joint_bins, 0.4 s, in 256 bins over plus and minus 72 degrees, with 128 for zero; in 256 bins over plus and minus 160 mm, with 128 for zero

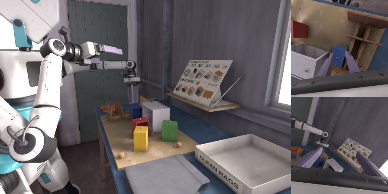R joints 54 16 -31 136 -129 68 7, 400 79 460, 45 89 -7, 86 -42 28, 128. L joints 100 76 -100 85 102 -87 57, 455 463 155, 4 -17 -98, -74 66 -15, 42. Torso joints 367. Base. Camera 616 -698 448, -6 97 -22, 100 6 0

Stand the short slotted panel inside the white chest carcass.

128 128 128 128 128 128 128 255 124 134 133 129 133 129 76 84 128 128 128 128
